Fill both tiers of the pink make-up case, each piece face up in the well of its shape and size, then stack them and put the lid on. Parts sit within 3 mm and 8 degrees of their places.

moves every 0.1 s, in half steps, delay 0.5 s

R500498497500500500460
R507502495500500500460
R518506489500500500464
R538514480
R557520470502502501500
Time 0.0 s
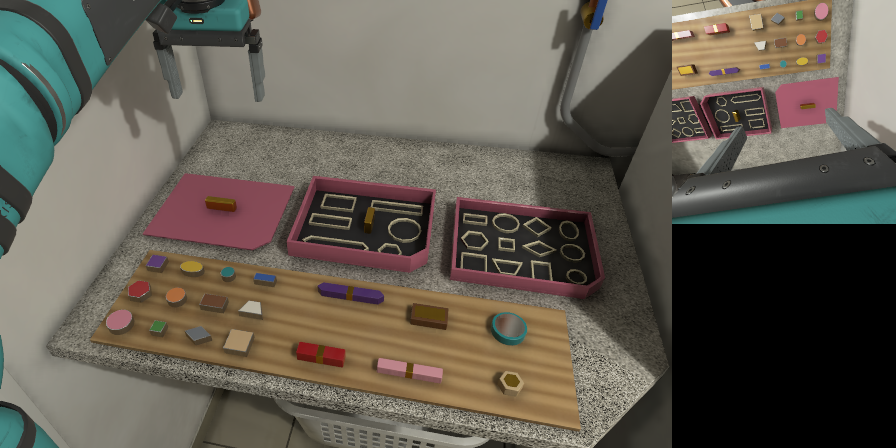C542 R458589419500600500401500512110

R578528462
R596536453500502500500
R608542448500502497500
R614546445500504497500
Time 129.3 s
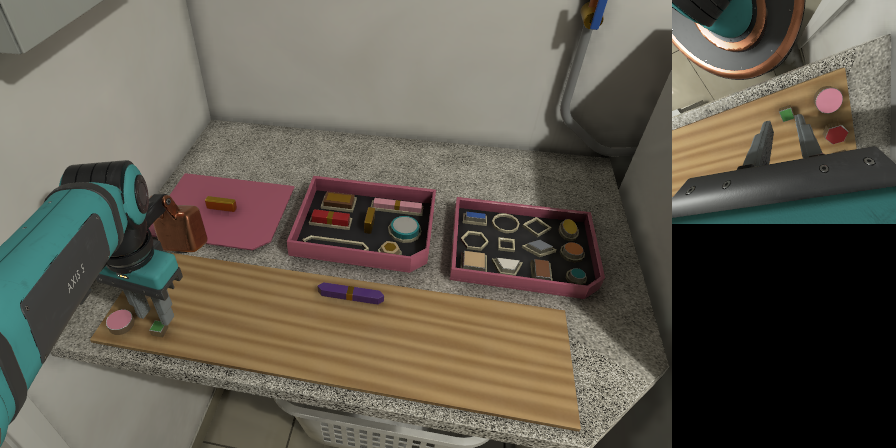C542 R430656373501600500406501534032

hold
R501498498
R503498500
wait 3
R498514499502490501500
R496528499502482501500
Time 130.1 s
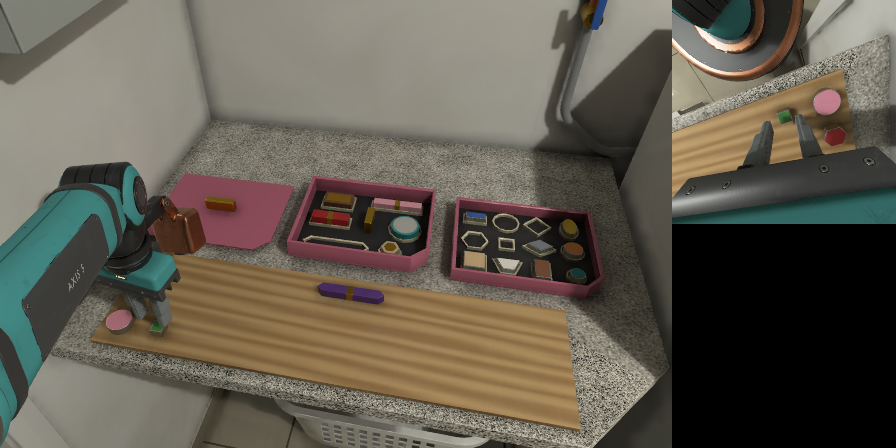C542 R429656373500600500406501535032

R496536499
R498532499500490500500
R498522499
R501512498
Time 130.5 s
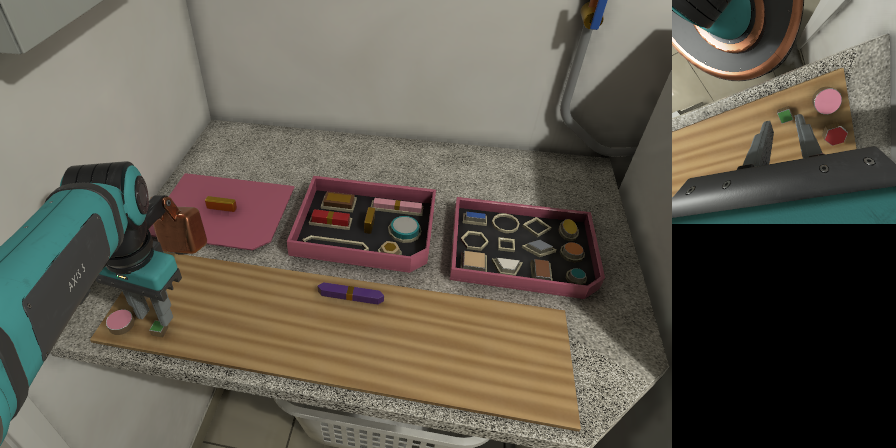C542 R430656373500600500406500534032

R500504500
hold
hold
R498498499500500500479
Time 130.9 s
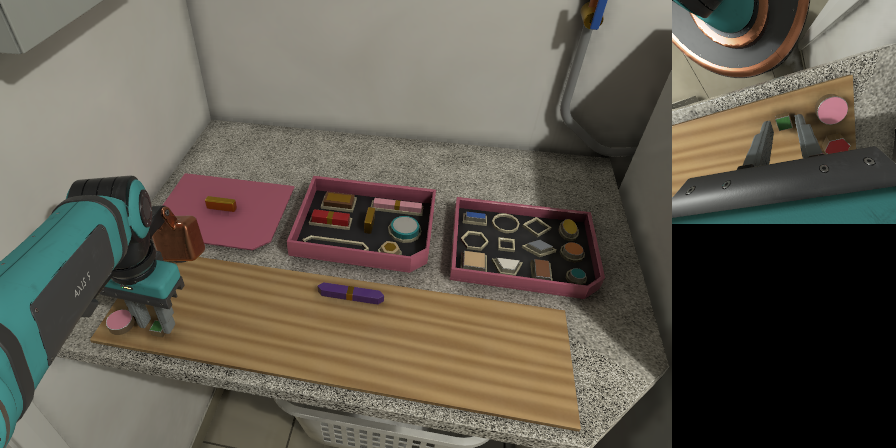C542 R429662373500600500404500527032

hold
hold
hold
R501490498
R501476498
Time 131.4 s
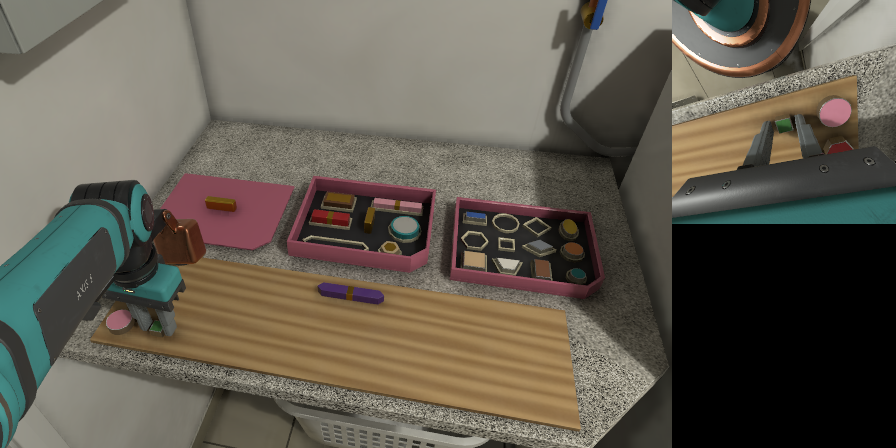C542 R429663373500600500404500527032

R508458499
R520442504
R549442513
R583452524
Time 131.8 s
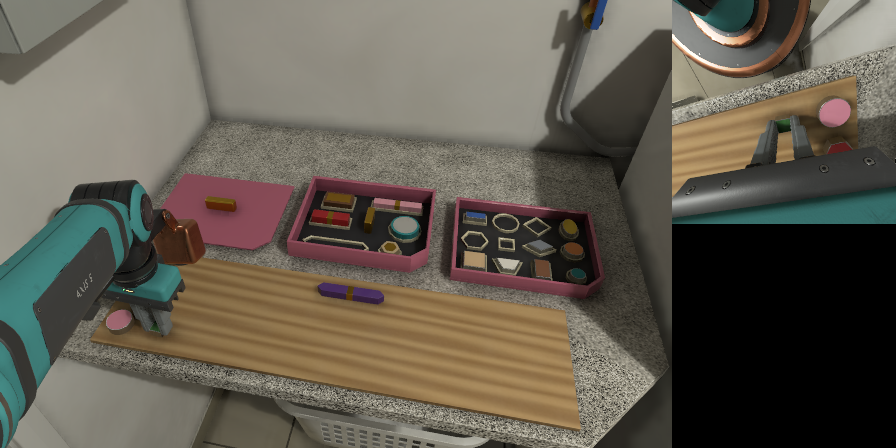C542 R429663373500600500404500526019

R610470532
R626484535
R630494536500498497500
R632498537
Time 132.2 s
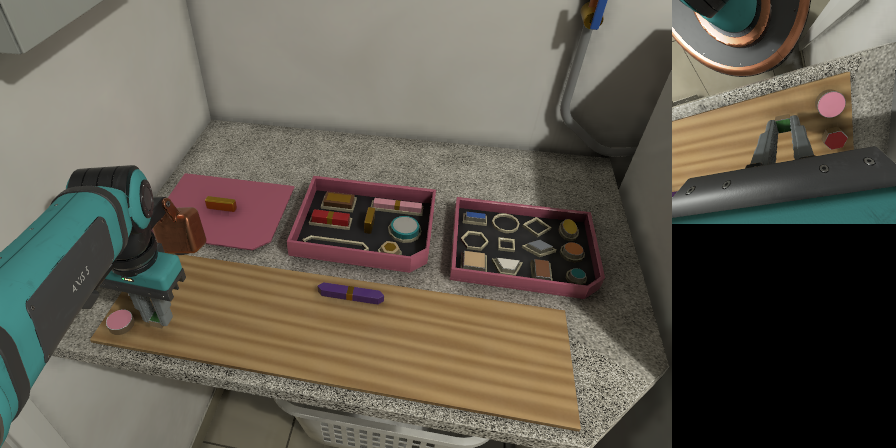C542 R432654374500600500404500526019

R632500537
R635500537
R635498537500498497500
R633498536
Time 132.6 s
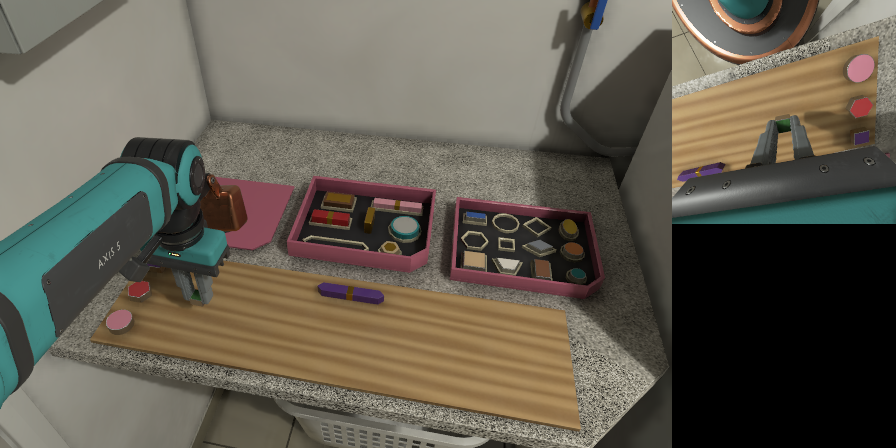C542 R452650380499600500404499526019

R630500536
R632500537501498498500
R632500537
R632500537
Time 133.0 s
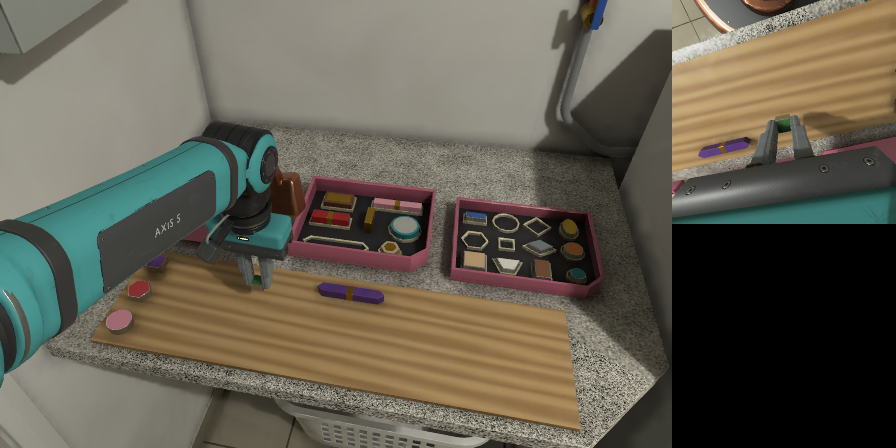C542 R474650386499600500403499526019

R632500537
R632500537498498499500
R632500537
R630498536
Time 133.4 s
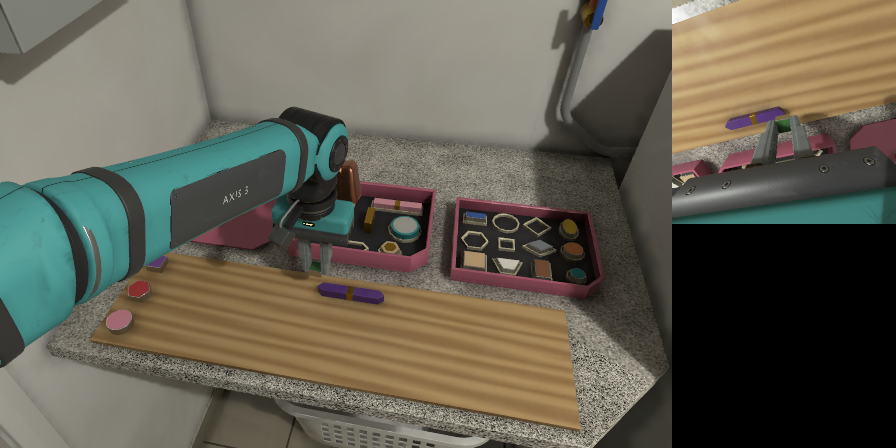C542 R497650393499600500403499525019

R630498536
R630498536501498498500
R630500536
R629498537
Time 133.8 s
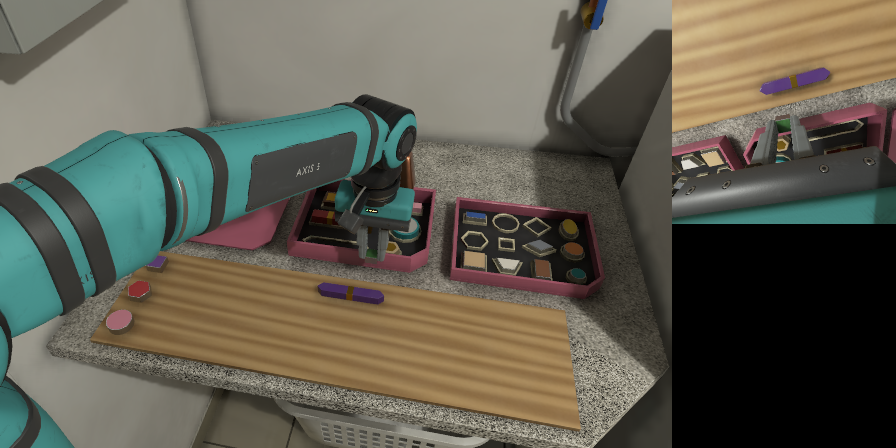C542 R519651399499600500403499524019

R627498536
R627500536
R619506534500498497500
R606514531
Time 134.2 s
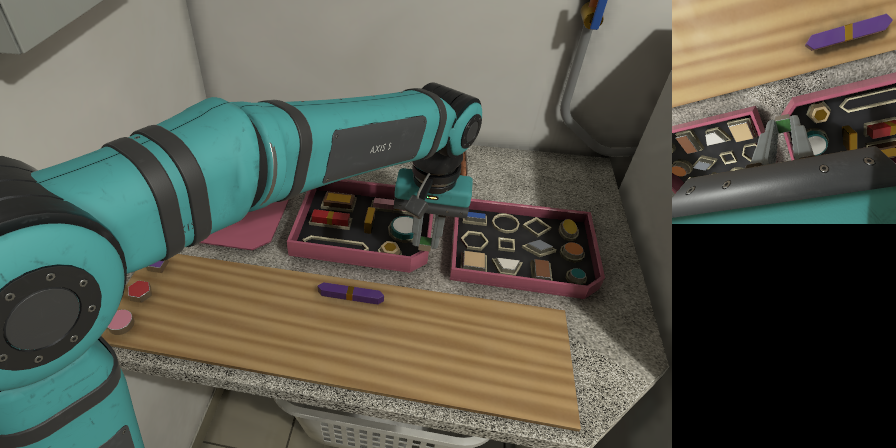C542 R542651406499600500403499523019

R578522523
R551526512
R524522505
hold
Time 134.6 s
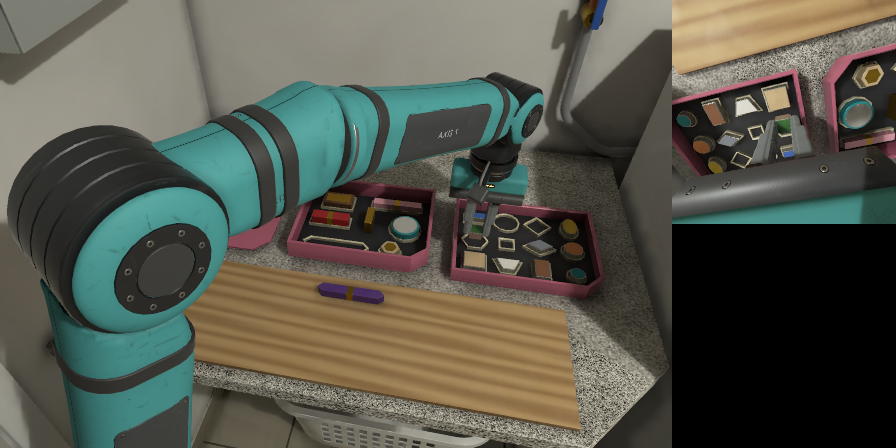C542 R561651411499600500403499523019

hold
hold
hold
hold
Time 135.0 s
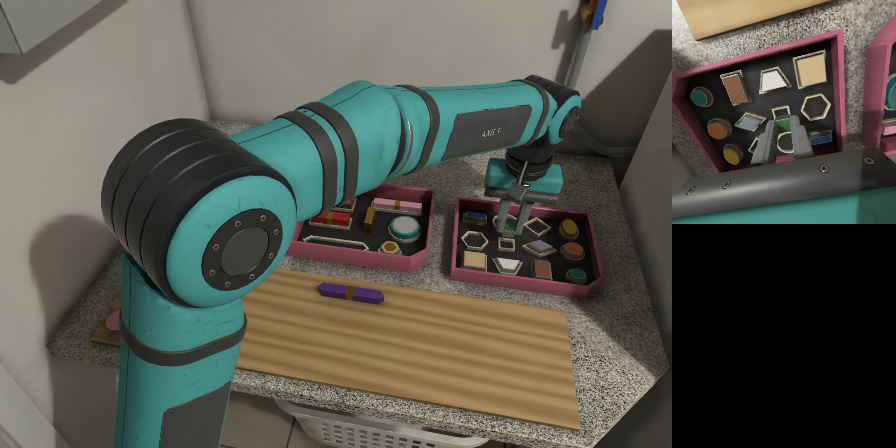C542 R575656415500600500402500522019

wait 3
R497508500
R497518500
R497524500
R498522499
R497516497
R497514497
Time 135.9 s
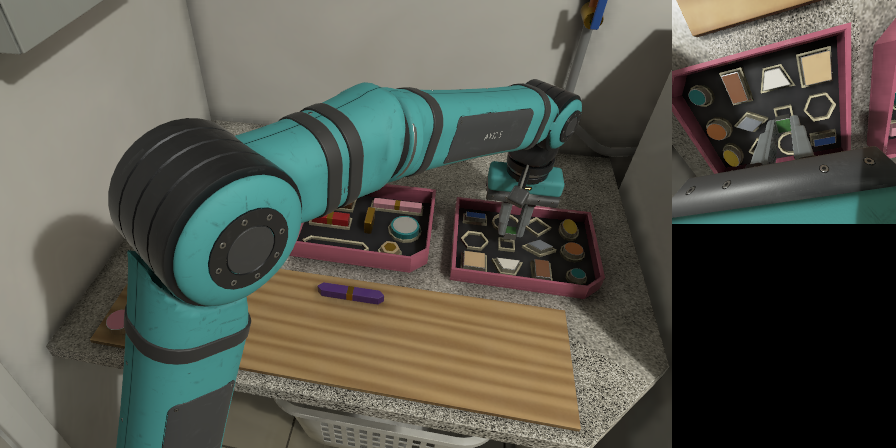C542 R575657415500600500402500522019

R498510499
R498508499
R498504499
hold
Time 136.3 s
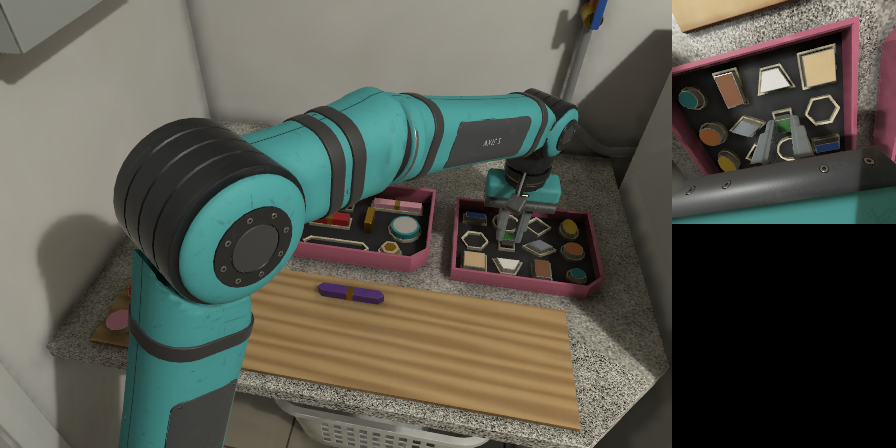C542 R575661416500600500402500522019

hold
R498500499500500500510
R498500499500500500507
hold
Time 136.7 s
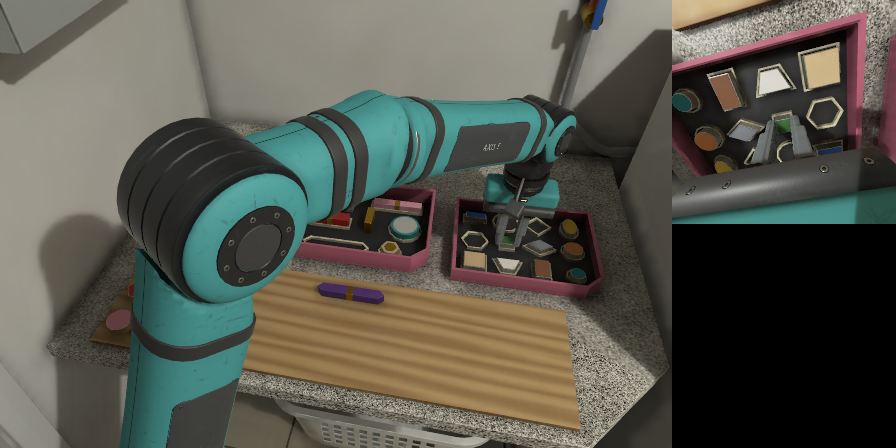C542 R575663416500600500402500522019

hold
R497486497
R497468497
R487452497
R469442497
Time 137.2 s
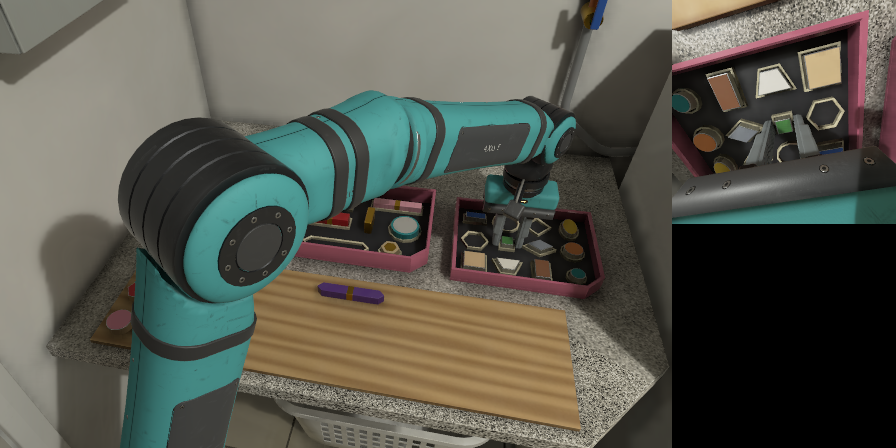C542 R575663416500600500402500522028

R437448496
R403460496
R379476493500500500514
R366488493
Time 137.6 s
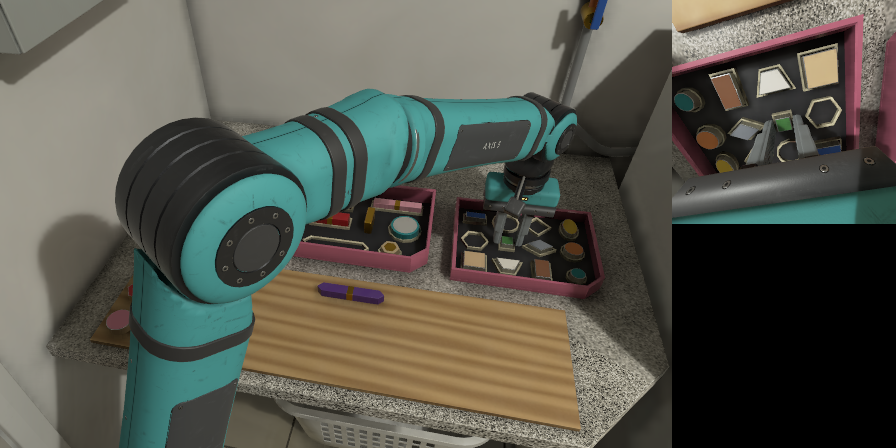C542 R575659415500600500402500522026

R363494490
R362496492
R363496490
R362496492
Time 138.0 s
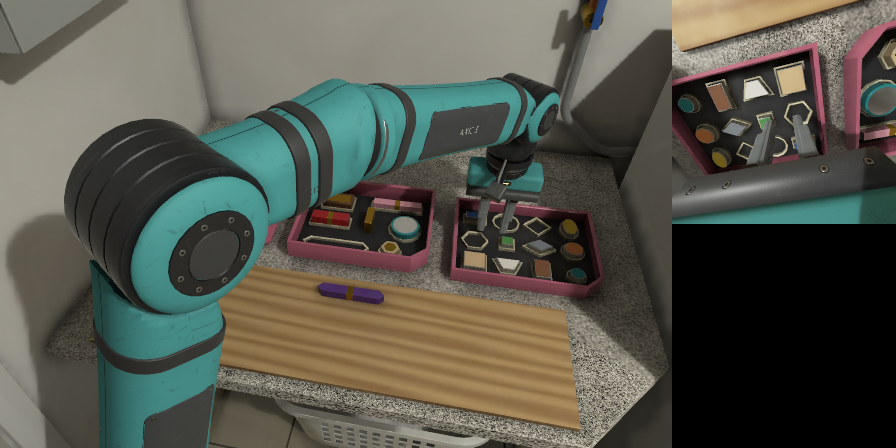C542 R561653415500600500402500522034

R363498490
R362498492
R365498492
R363496493
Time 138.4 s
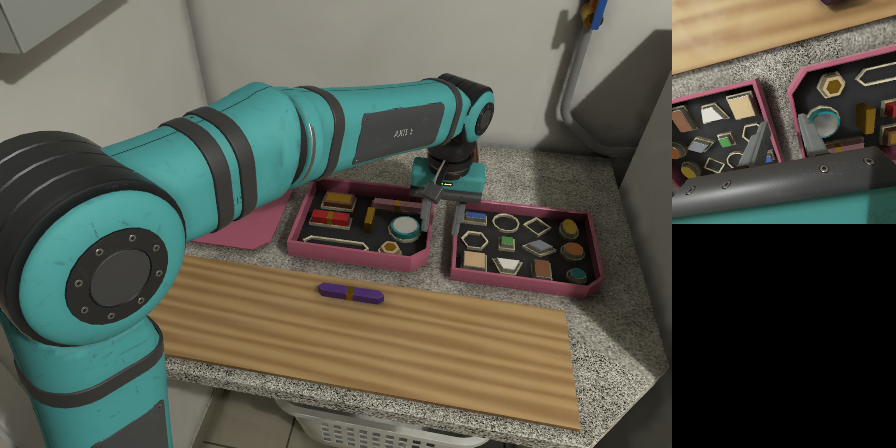C542 R538652414501600500402501522040

R363496493
R362496492
R362498492
R363498490
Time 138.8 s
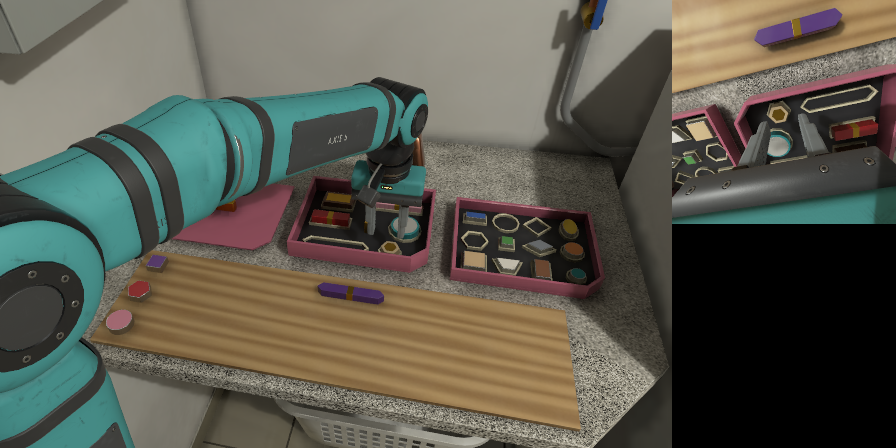C542 R515652413501600500402501522040

R363496493
R363496493
R363496493
R363498493
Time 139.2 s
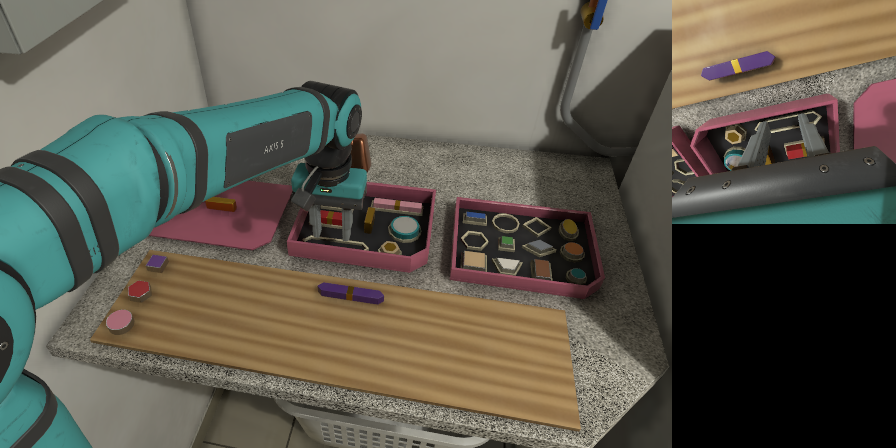C542 R491652411501600500402501522040

R363498493
R363498493
R363498490
R362498492
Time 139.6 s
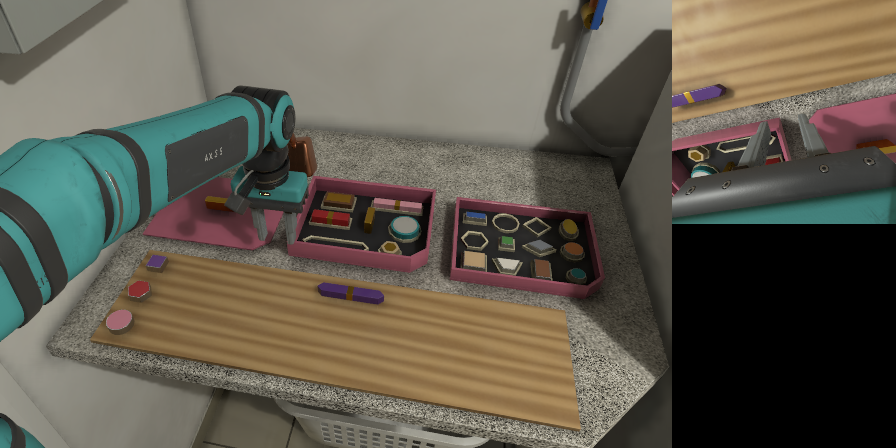C542 R468652410501600500402501522040

R372502492
R386506494
R412512495500500503500
R437516496
